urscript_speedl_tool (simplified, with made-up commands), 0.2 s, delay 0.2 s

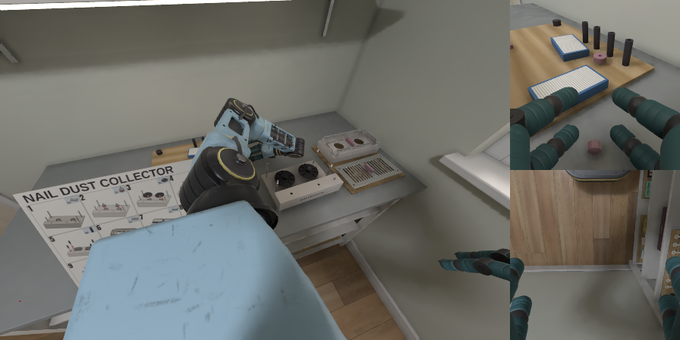R 348 303 8, 0 100 0, -30 0 95, 112, tips 19 -66 131, 19 66 131, -19 66 131, -19 -66 131. L -34 525 585, -90 31 31, 33 0 94, 27, tips 19 21 131, 19 -21 131, -19 -22 131, -19 22 132. Base. Head 72 49. Camera 578, 0 75 66, 100 0 0

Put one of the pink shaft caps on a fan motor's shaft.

right: speedl(in_tool([0.000, 0.000, 0.000, 0.00, 0.00, 0.00]), a=5)
right: rq_move(0)
right: set_thumb([0.000, 0.000, 0.000])
right: set_index([0.000, 0.000, 0.000])
right: set_middle([0.000, 0.000, 0.000])
right: set_ring([0.000, 0.000, 0.000])
left: speedl(in_tool([-0.016, -0.001, 0.003, 0.00, 0.00, 0.00]), a=5)
left: rq_move(195)
left: set_thumb([0.000, 0.000, 0.000])
left: set_index([0.000, 0.000, 0.000])
left: set_middle([0.000, 0.000, 0.000])
left: set_ring([0.000, 0.000, 0.000])
set_base([0.000, 0.000, 0.00])
set_head([0.00, 0.00])
